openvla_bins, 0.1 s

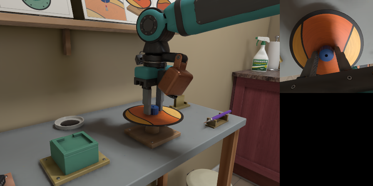R 39 44 562, -2 97 25, 73 -16 66, 39. Camera 265, 2 -97 -25

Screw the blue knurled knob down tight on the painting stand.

128 128 128 128 128 128 90
